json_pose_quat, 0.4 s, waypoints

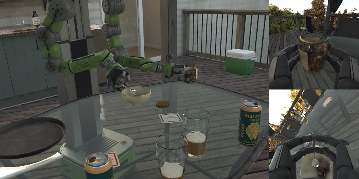R 476 -211 119, 82 -43 -37, -55 -45 -70, 4, tips 18 -11 130, 18 9 131, -18 9 131, -18 -9 131. L 628 184 96, 93 33 -17, 34 -94 -1, 66, tips 19 41 146, 18 -42 146, -18 -42 146, -18 40 146. Camera 1283 -1107 518, -60 73 -33, 78 62 -5
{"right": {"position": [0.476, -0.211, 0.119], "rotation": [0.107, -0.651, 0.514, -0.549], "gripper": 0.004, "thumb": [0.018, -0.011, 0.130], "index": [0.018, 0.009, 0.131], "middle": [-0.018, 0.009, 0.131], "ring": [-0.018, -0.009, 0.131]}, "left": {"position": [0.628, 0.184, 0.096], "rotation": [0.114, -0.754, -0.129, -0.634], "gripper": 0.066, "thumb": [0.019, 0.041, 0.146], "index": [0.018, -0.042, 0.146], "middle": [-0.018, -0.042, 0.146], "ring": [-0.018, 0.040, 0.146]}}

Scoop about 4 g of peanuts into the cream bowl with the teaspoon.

{"right": {"position": [0.479, -0.208, 0.124], "rotation": [0.164, -0.645, 0.432, -0.609], "gripper": 0.000, "thumb": [0.018, -0.008, 0.129], "index": [0.018, 0.005, 0.128], "middle": [-0.018, 0.006, 0.130], "ring": [-0.018, -0.003, 0.127]}, "left": {"position": [0.629, 0.183, 0.097], "rotation": [0.110, -0.753, -0.130, -0.635], "gripper": 0.051, "thumb": [0.019, 0.002, 0.134], "index": [0.018, 0.010, 0.127], "middle": [-0.018, 0.010, 0.127], "ring": [-0.018, -0.009, 0.128]}}
